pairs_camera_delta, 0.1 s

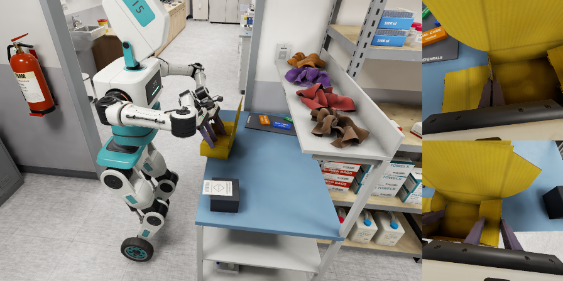R 12 10 1224, 46 78 42, -26 57 -78, 45. L 74 -47 1405, 48 78 40, -25 56 -79, 2. Base. Camera 1621, 2 -81 -58

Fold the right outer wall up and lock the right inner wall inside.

R: position x=+4 y=+2 z=+4 rotation rx=-0.8 ry=-0.7 rz=+0.9 grip=+5 | L: position x=+3 y=+2 z=+2 rotation rx=+0.2 ry=-0.2 rz=+0.4 grip=-2 | base forward=+0 left=+0 turn_left=+0.0
